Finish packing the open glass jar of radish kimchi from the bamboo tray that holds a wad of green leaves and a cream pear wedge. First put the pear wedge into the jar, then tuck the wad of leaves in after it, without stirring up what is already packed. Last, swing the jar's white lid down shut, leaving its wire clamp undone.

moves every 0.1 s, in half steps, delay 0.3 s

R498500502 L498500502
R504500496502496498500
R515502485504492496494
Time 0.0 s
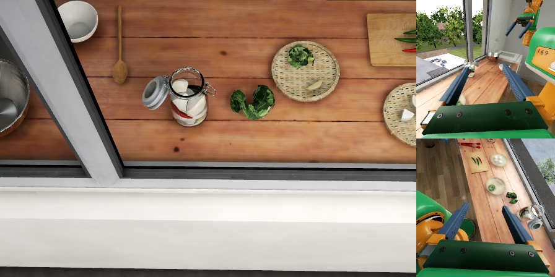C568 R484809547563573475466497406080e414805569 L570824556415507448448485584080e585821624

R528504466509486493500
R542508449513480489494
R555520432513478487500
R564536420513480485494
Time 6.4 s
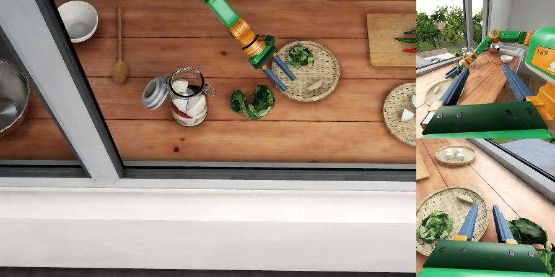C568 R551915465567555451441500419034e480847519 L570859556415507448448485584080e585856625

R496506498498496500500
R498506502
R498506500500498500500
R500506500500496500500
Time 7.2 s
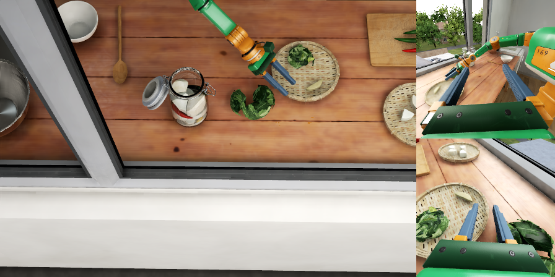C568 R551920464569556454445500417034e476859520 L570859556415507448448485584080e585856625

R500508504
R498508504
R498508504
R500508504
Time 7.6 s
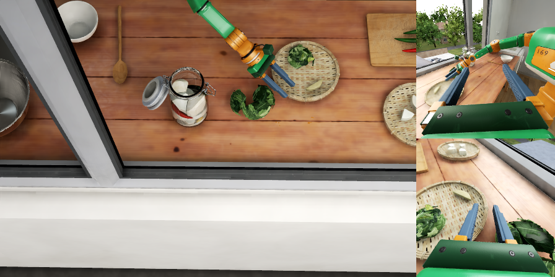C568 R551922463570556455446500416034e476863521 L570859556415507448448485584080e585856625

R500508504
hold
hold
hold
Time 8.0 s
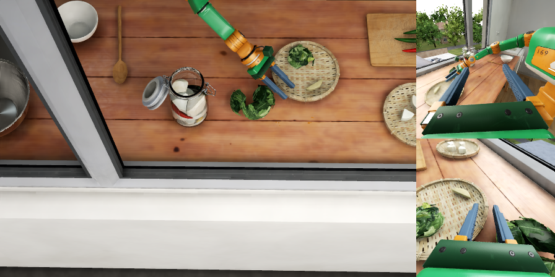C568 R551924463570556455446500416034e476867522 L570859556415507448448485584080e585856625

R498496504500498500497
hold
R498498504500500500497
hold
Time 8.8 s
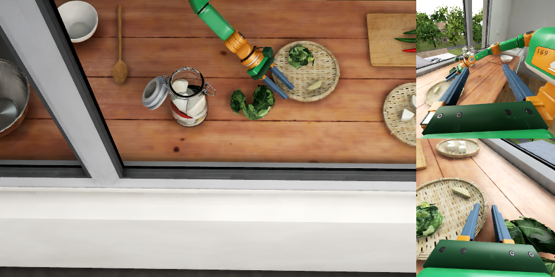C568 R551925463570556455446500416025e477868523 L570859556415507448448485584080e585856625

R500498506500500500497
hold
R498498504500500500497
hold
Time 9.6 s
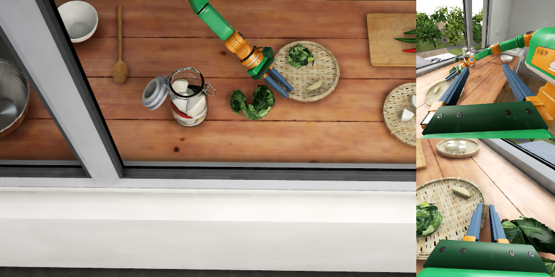C568 R550925463570556455446500416013e477868523 L570859556415507448448485584080e585856625

R498498504500500500497
hold
hold
R498498504
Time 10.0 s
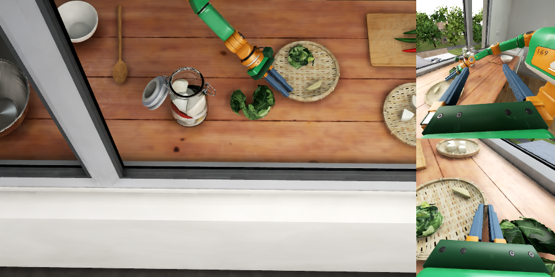C568 R551925463570556455446500416010e477868523 L570859556415507448448485584080e585856625

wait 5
R501496512500504500500
R495500520502508500500
R490504527504508500500
R477506520502510502500
R469506510500514504500
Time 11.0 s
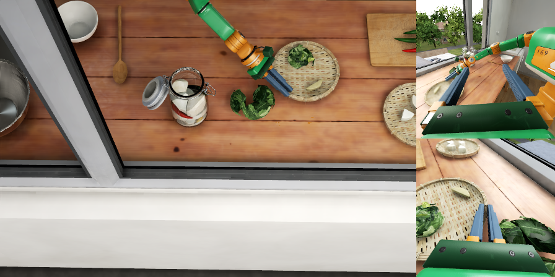C568 R551925463569556454445500416008e477866522 L570859556415507448448485584080e585856625

R473504512500514504500
R473504520502516502500e502474498
R468504526502522502500e494482498
R468506530502524504500e496490498
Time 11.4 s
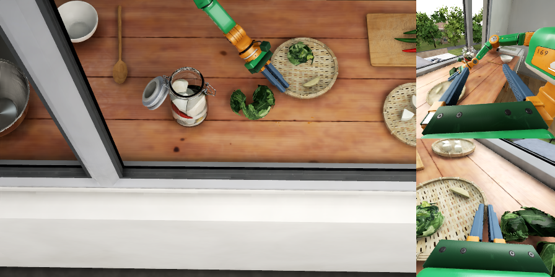C568 R548924467566555449438501421008e479855519 L570859556415507448448485584080e585856625

R470506532502522504500e496492500
R474504528502518502500e500496500
R480504523502514502500e500502500
R487504515502508502500e498506500
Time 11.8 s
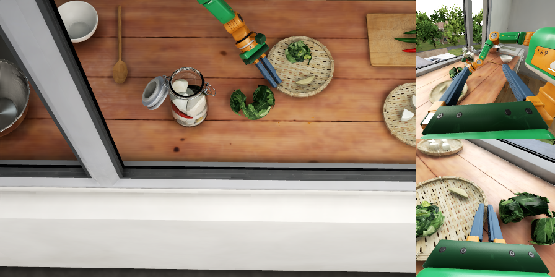C568 R542924471557555439426501432008e478850519 L570859556415507448448485584080e585856625

R491504509502504502518e498506500
hold
R500502504500500500500
hold
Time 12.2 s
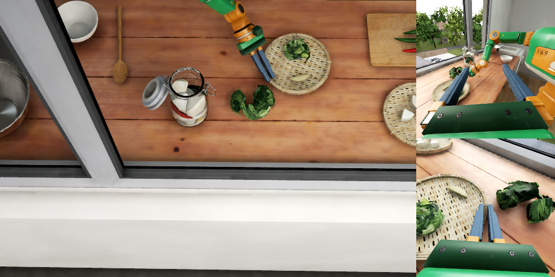C568 R537925475549555433419500441008e477850518 L570859556415507448448485584080e585856625

hold
hold
hold
hold
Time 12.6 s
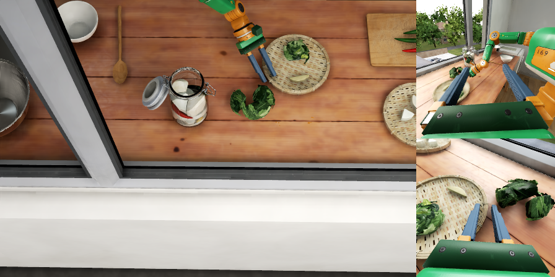C568 R537925476548556432418500442027e477850518 L570859556415507448448485584080e585856625

hold
R500500500
hold
R498500500
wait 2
R498486502e492496499
R500470502500498500503e480490497
R510460501498492500500e478486497
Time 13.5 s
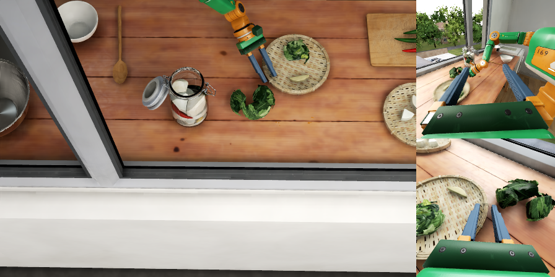C568 R537925476548556432418500442027e477851518 L570859556415507448448485584080e585856625

R524458502498484500507e484488497
R544474501496472502500e492502499 Le498502496
R560492498494462502507e502520502
R566500497492456501500e514532503
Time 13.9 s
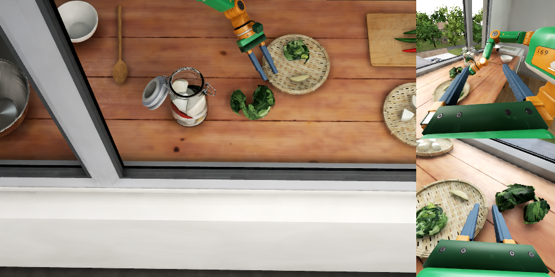C568 R538920476549556433420500440030e473848518 L570859556415507448448485584080e585856625

R564502500492454501506e518534505
R556502502494460502500e522532507
R544502503494468500500e528530508
R534500504496476500500e523528510
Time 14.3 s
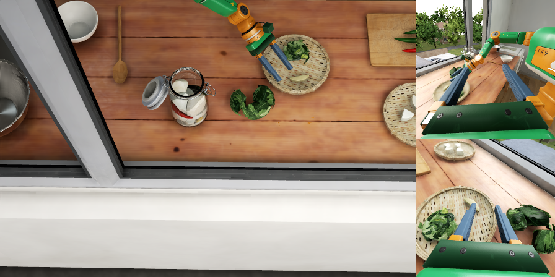C568 R550917475564555446438496422044e473851518 L570859556415507448448485584080e585856625

R520502503498484502503
R514500503498488500500
R508500503498492500500
hold
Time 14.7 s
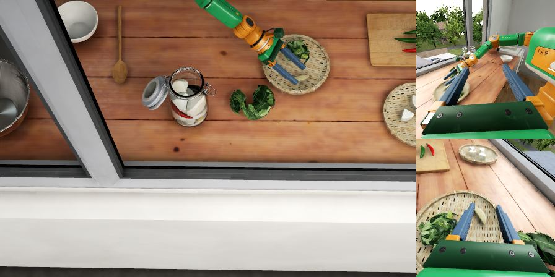C568 R560918475574554460458492410050e478857520 L570859556415507448448485584080e585856625

hold
hold
hold
hold
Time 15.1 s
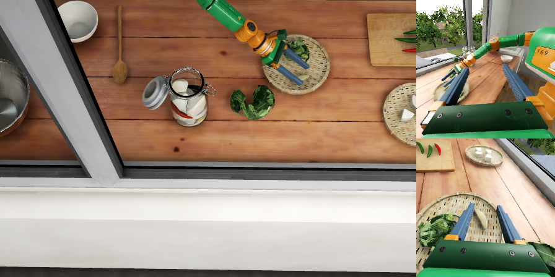C568 R563919475577555466465491407053e480859520 L570859556415507448448485584080e585856625

R498498504
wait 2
R495508512
R495518522
R495522520
R497524512
R498522506
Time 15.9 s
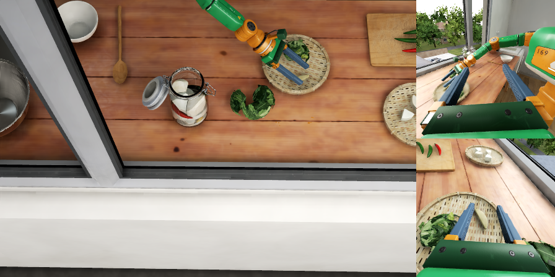C568 R563919475577554466465491407053e480859520 L570859556415507448448485584080e585856625

R498518502
R498508502
hold
hold
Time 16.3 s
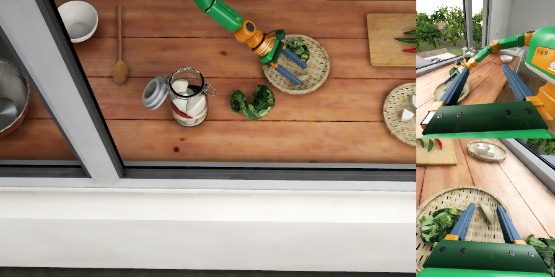C568 R562924478577554466465491407053e479864522 L570859556415507448448485584080e585856625

R498498502500502500497
R498500502500502500496
R500500502500500500500
R498498502500500500497
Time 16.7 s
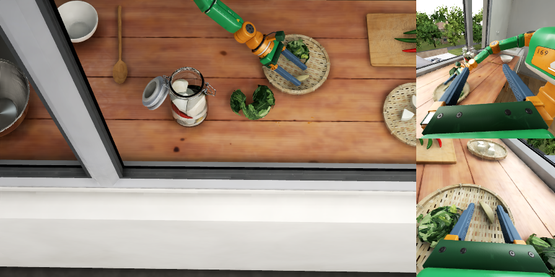C568 R562926478577555466465491407053e479865522 L570859556415507448448485584080e585856625

hold
R498498504500500500497
hold
R498498502500500500497
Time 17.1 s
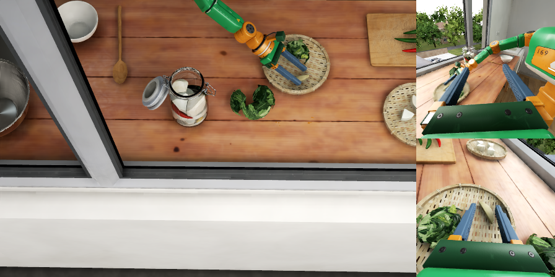C568 R562926478576555466464491407046e480865522 L570859556415507448448485584080e585856625

R498498502
R498500502500500500497
hold
R498498504500500500497
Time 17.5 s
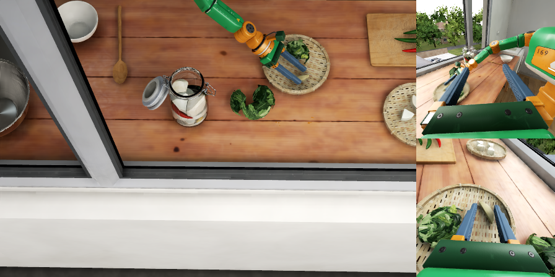C568 R562926478576555466464491407040e480865522 L570859556415507448448485584080e585856625

hold
R498498502500500500497
hold
R500498504500500500497
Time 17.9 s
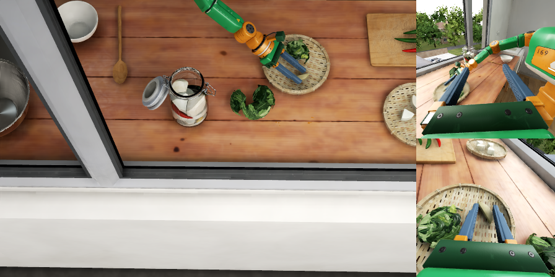C568 R562926478576555466464491407034e480865522 L570859556415507448448485584080e585856625

hold
R498500502500500500497
hold
R498498502500500500497
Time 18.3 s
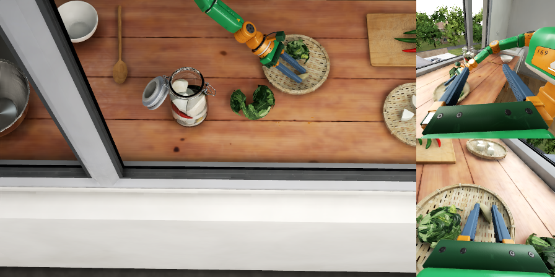C568 R562926478576555466464491407028e480865522 L570859556415507448448485584080e585856625

R498498504
R498498504500500500497
hold
R498498502498500500497
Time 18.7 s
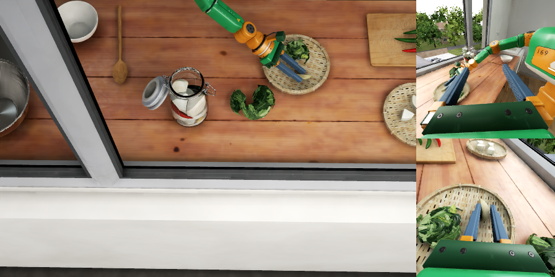C568 R562926478576555466464491407022e480865522 L570859556415507448448485584080e585856625

hold
hold
hold
hold
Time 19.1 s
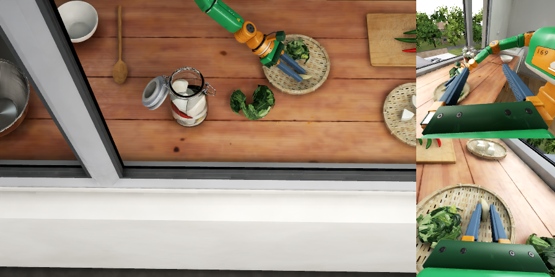C568 R562926478576555466464491407019e480865522 L570859556415507448448485584080e585856625

R498490504502504500500
R494482506506508500500
R488470505508516503500
R480458505510522507500
R464440498513530509500
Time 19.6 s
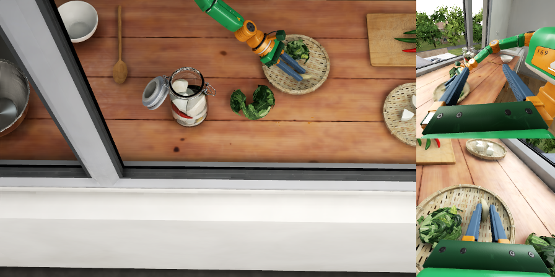C568 R562925478576555465463491407018e480864522 L570859556415507448448485584080e585856625

R445426490515536509500e496392498
R427418483515538511500e474404504
R419418478515538511500e461420509
R416420474515536509500e453436513
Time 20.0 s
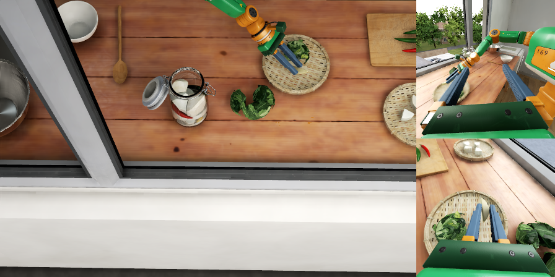C568 R558915478568560458449497414018e479847519 L570859556415507448448485584080e585856625

R416422472514532507500e441464510
R414424470512528507500e433490507
R414426468511526509500e439508506
R412430466510526507500e450518505
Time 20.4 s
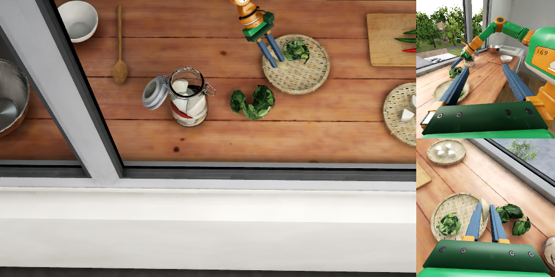C568 R539895472548570447425502434018e470829520 L570859556415507448448485584080e585856625

R408432462508526507500e462520503
R403434457508526507500e474508506
R401442457508526507500e485492507
R401444457506526506500
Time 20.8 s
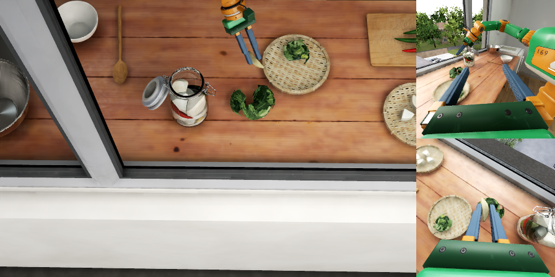C568 R520879465534576445413504451018e455830522 L570859556415507448448485584080e585856624

R399450455506526506500
R397460451506528504500
R401474451506530504500
R415494458504528506500
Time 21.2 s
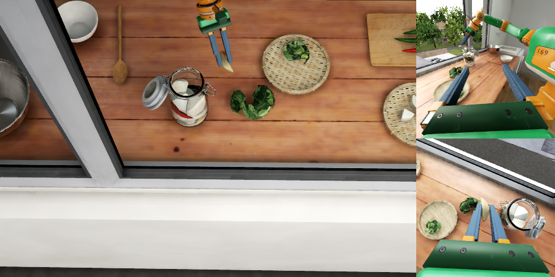C568 R501869457523581445406503466018e450830523 L570859556415507448448485584080e585856624

R436514468504526506500
R461522477502520504500
R481520489500512502500
R492510497498506502500
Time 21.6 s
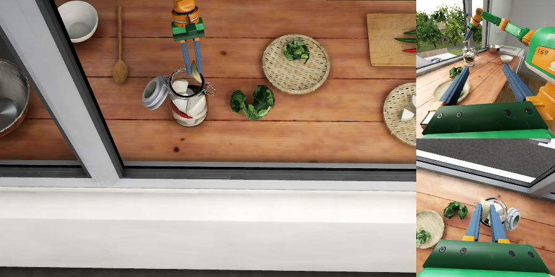C568 R478864446508585448401502487018e453828523 L570859556415507448448485584080e585856624

hold
hold
hold
R500500504
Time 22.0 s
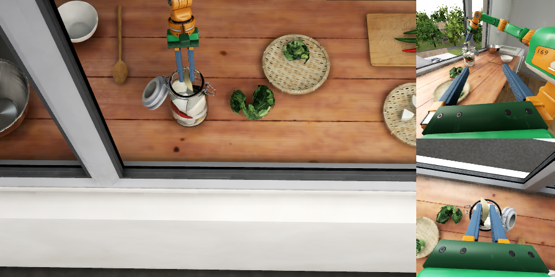C568 R474868443503585448400501495018e455829522 L570859555415507448448485584080e585856625

R498510506502500500500
R493528508506500500500
R493542508508500501500
R498548506508500501500
R500548506506500500500
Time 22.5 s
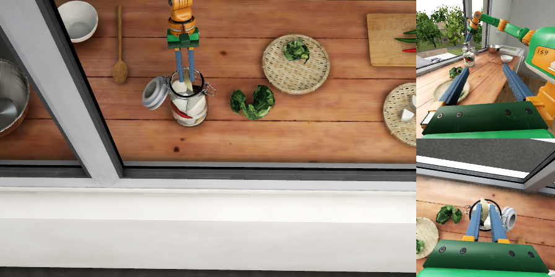C568 R474869443503585448400500495018e455830522 L570859556415507448448485584080e585856624

R500546502506500500500
R500540498
R500530500502500500500
R498518502502500500500
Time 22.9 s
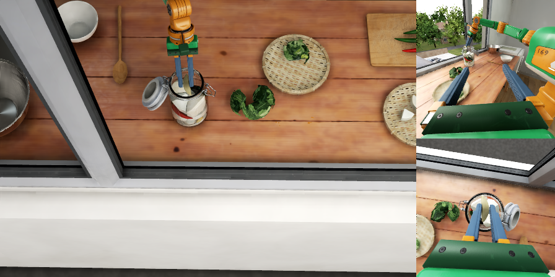C568 R473879444502588453400500495018e456833521 L570859556415507448448485584080e585856624

hold
hold
hold
R500498504
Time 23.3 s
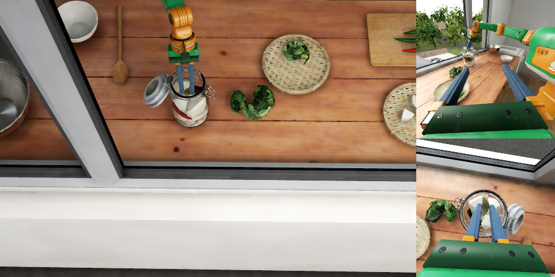C568 R473886444502589455400500495018e456836520 L570859555415507448448485584080e585856624

hold
hold
R502500504
R502504504
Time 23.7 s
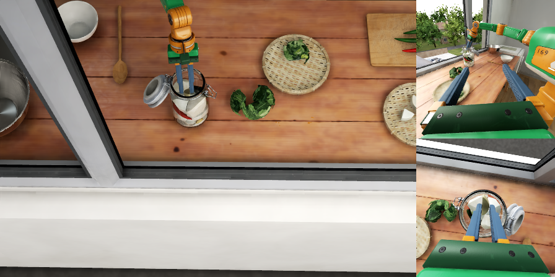C568 R473886444502589455400500495018e457836520 L570859556415507448448485584080e585856624

R502506504
R500508504
R500508506
R500508506
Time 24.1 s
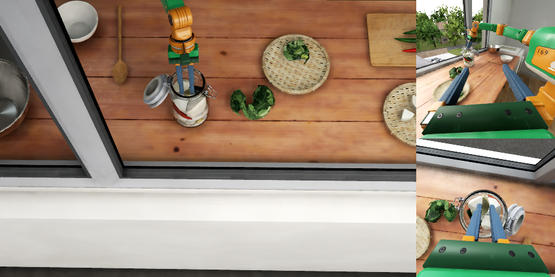C568 R473886444502589455400500495018e457836520 L570859556415507448448485584080e585856624

R500508506
R500508504
R500508504
R500496504
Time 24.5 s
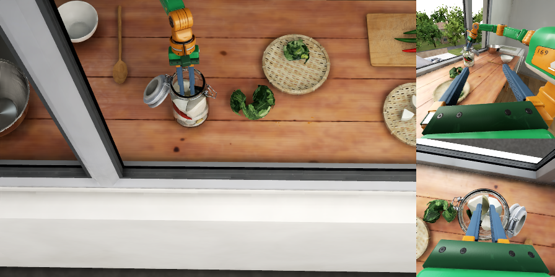C568 R473888444502589455400500495017e456837520 L570859556415507448448485584080e585856624

hold
hold
hold
hold
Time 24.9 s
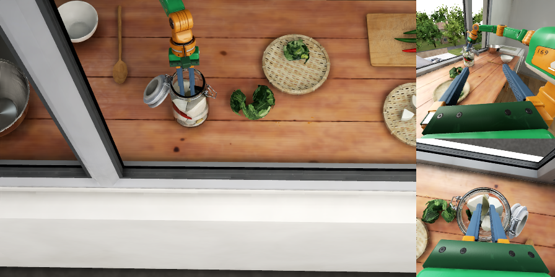C568 R473889444502589455400500495017e456838520 L570859556415507448448485584080e585856624

hold
R500500504498500500511
hold
R500498506
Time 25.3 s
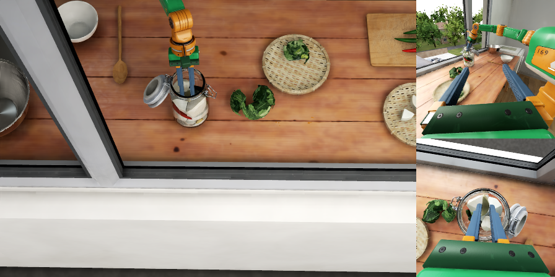C568 R473889444502589455400500495017e456837520 L570859556415507448448485584080e585856624

hold
hold
hold
hold
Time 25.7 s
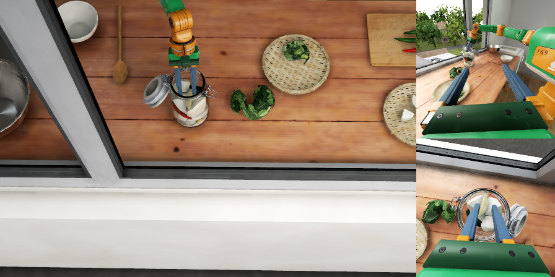C568 R473889444502589455400500495028e455837520 L570859556415507448448485584080e585856624

hold
R502498504
R502498506
hold
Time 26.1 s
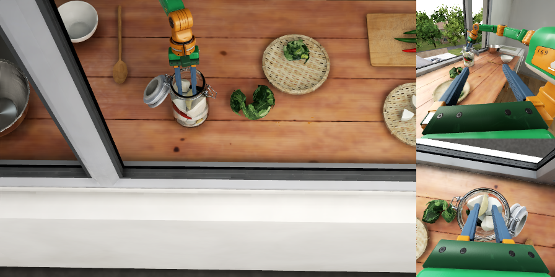C568 R473889444502589455400500495028e455837520 L570859556415507448448485584080e585856624

hold
R500496504
R499482508
R499464510
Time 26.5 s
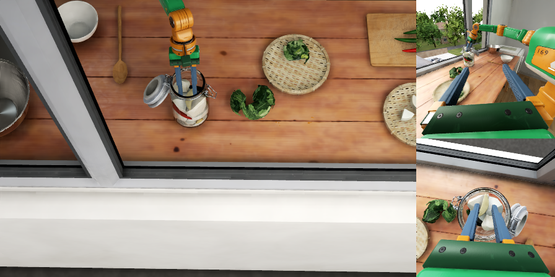C568 R474889444502589455400500495028e455837520 L570859556415507448448485584080e585856624

R499444514
R501428518498500500507
R514420523492494497500
R532426528484488495510
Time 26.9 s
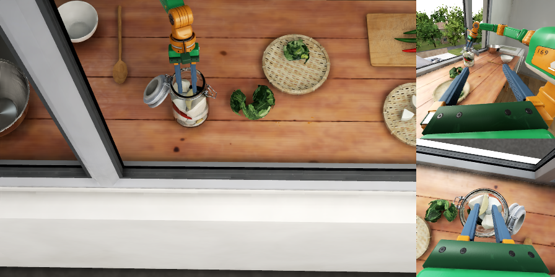C568 R474886444502589455400500495028e455836520 L570859555415507448448485584080e585856624

R561450542478482493500
R588480556477478490508
R602508563479476491500
R604530565483476491506e484516505
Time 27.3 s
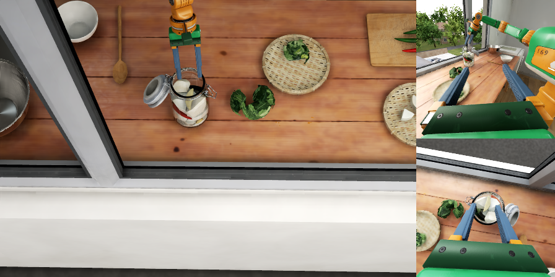C568 R477869448506586450400502491045e450832523 L570859556415507448448485584080e585856624

R598544565486476493500e498506500
R596550567488474493506
R594556567492474493500
R592560564494474496506
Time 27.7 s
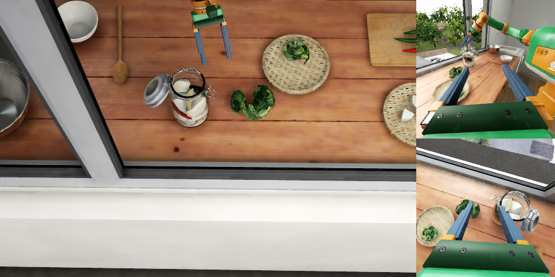C568 R498869460520575438404505474059e444836525 L570859556415507448448485584080e585856624

R590564562494474496500
R590566564494472496506
R588568564496470496500
R588570564498468494503
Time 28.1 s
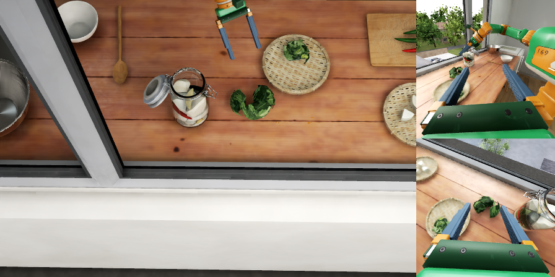C568 R519881473534569436410504457071e448836522 L570859556415507448448485584080e585856624

R586572562498466494500
R584574562498462494500
R578572557498458494500
R570568555501456492500
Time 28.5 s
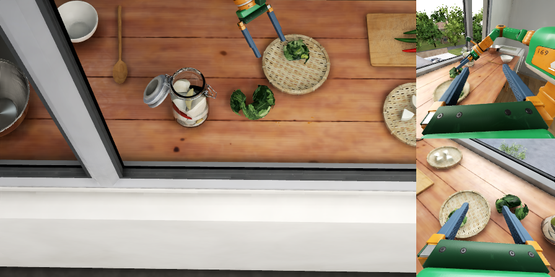C568 R536894484546565440419504441080e461840519 L570859556415507448448485584080e585856624

R551556544501458492500
R532538532501464492500
R517524521502474494500
R507516513502482496500
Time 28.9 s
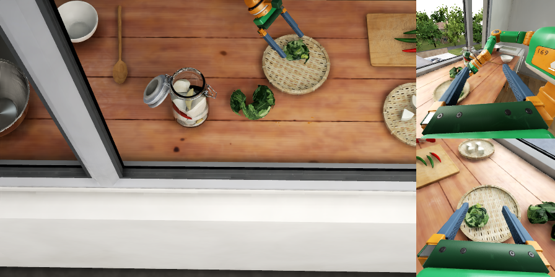C568 R556912497566562457442506419080e472849518 L570859556415507448447485584080e585856625

R503510508500488498500
R502506506500492498500
hold
hold
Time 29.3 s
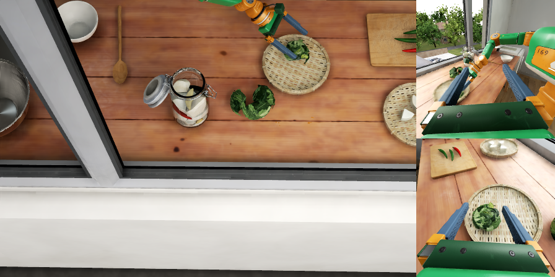C568 R561917501575559471459508409080e473854518 L570859556415507448448485584080e585856625

hold
hold
hold
R498500500
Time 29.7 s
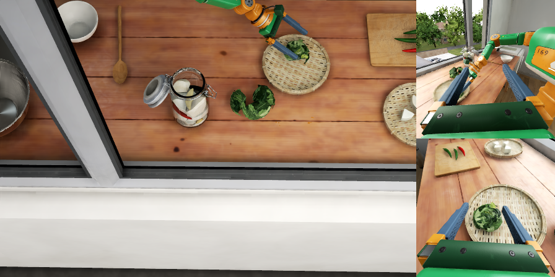C568 R562919502577559475463508407080e472855518 L570859556415507448448485584080e585856625

hold
R498500500
hold
hold
